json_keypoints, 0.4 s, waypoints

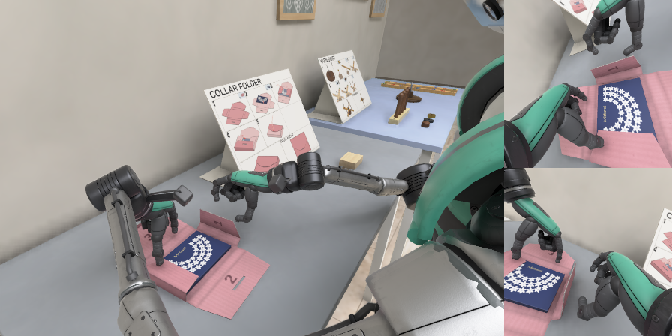R 526 5 874, 38 31 -87, 92 -2 40, 37, tips 15 11 113, 15 83 114, 6 44 74, -10 41 66, -22 39 60. L 575 144 848, -6 -2 -100, -52 86 1, 58, tips 15 3 124, 15 -96 125, 7 -44 74, -10 -40 66, -22 -39 60. Base. Camera 134 456 1289, 51 -73 -46, -81 -58 1
{"right": {"points": [479.7, -32.0, 978.5, 499.2, 5.6, 862.6, 552.0, 4.4, 885.3], "thumb": [15.1, 10.9, 113.1], "index": [15.1, 82.9, 114.2], "middle": [5.8, 43.8, 74.4], "ring": [-9.9, 40.6, 65.9], "little": [-21.6, 39.3, 59.6]}, "left": {"points": [582.0, 147.0, 967.9, 554.8, 177.8, 848.6, 595.2, 111.0, 847.6], "thumb": [15.0, 3.5, 124.2], "index": [14.9, -95.7, 125.2], "middle": [6.5, -43.6, 73.8], "ring": [-9.9, -40.1, 65.9], "little": [-21.6, -39.1, 59.5]}, "base": [0.0, 0.0, 0.000]}

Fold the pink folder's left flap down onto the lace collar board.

{"right": {"points": [492.1, -34.9, 967.6, 512.8, 4.3, 852.3, 566.4, 1.0, 875.7], "thumb": [15.1, 10.8, 113.1], "index": [14.5, 83.2, 115.1], "middle": [6.3, 43.8, 74.2], "ring": [-9.5, 40.4, 65.7], "little": [-20.9, 38.6, 59.6]}, "left": {"points": [581.5, 148.6, 962.7, 558.5, 171.6, 842.8, 591.6, 116.8, 843.0], "thumb": [16.0, -3.6, 125.2], "index": [14.9, -95.8, 125.2], "middle": [6.5, -43.6, 73.9], "ring": [-10.4, -40.2, 65.3], "little": [-20.7, -38.8, 59.5]}, "base": [-0.1, -0.4, 0.000]}
